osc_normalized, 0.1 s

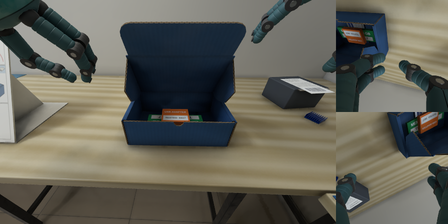R 447 -222 1010, 40 20 -89, 29 90 33, 118, tips 0 -68 147, 12 66 148, -12 67 147. L 431 164 971, 41 -27 -87, 11 96 -24, 21, tips 0 20 146, 12 -19 147, -12 -19 147. Base. Head 0 34. Camera 196 0 1046, 82 0 -57, 0 -100 0

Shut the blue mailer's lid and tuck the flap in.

[0.021, -0.003, 0.036, 0.026, 0.032, -0.107, -1.00, 0.000, -0.008, -0.003, 0.000, 0.000, 0.000, 0.000, 0.013, -0.003, 0.000, 0.000, 0.000, 0.000, 0.000, 0.000, 0.66, 0.000, 0.000, 0.000, 0.000, 0.000, 0.000, 0.000, 0.000, 0.000, 0.000, 0.000, 0.000, 0.000, 0.000]
